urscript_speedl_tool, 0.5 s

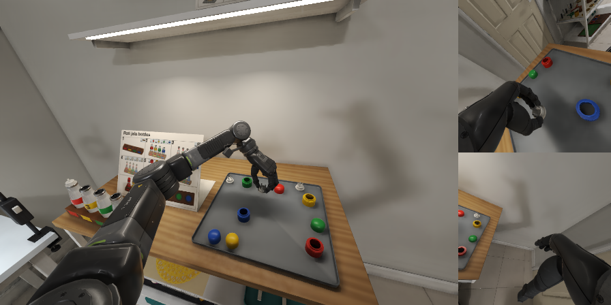R 373 102 111, 0 100 0, 64 0 77, 96, tips 15 -12 123, 21 106 124, 4 106 125, -13 107 122, -28 104 102. L 94 419 471, 0 100 0, -84 0 54, 21, tips 14 -28 124, 24 -63 125, 6 -65 126, -10 -42 58, -22 -41 52. Base. Camera 509, -4 49 87, 100 8 0

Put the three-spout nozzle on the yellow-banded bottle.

speedl(in_tool([0.002, -0.001, -0.001, 0.00, 0.00, 0.00]), a=5) # right
rq_move(0) # right
set_thumb([0.000, 0.000, 0.000]) # right
set_index([0.000, 0.000, 0.000]) # right
set_middle([0.000, 0.000, 0.000]) # right
set_ring([0.000, 0.000, 0.000]) # right
set_little([0.000, 0.000, 0.000]) # right
speedl(in_tool([0.173, 0.143, -0.068, 0.00, 0.00, -0.48]), a=5) # left
rq_move(240) # left
set_thumb([0.001, -0.002, -0.001]) # left
set_index([0.000, 0.002, 0.000]) # left
set_middle([0.000, 0.000, 0.000]) # left
set_ring([0.001, -0.002, -0.002]) # left
set_little([0.000, 0.000, 0.000]) # left
set_base([0.000, 0.000, 0.000])
